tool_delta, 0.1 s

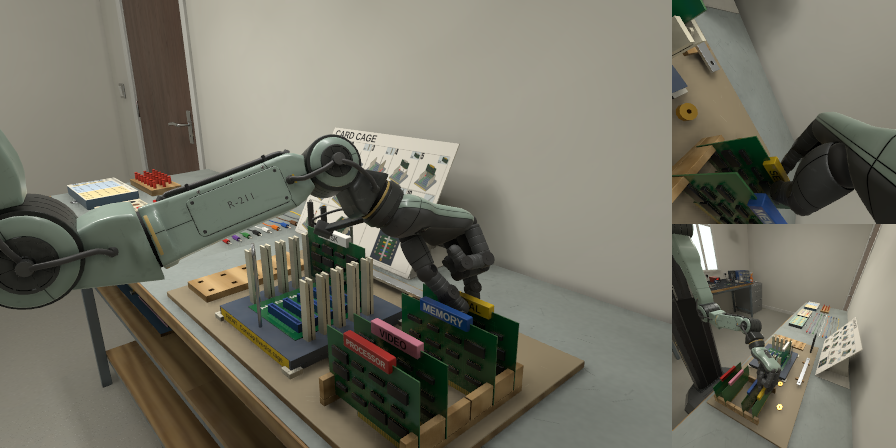R 165 321 620, 39 82 -42, 80 -9 59, 0, tips 20 44 148, 22 70 150, 8 52 86, -14 48 76. Base. Camera 447, -1 32 95, 100 4 0

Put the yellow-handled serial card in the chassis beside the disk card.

R499500499t501514496i502487496m500500496r500500498 B500500500
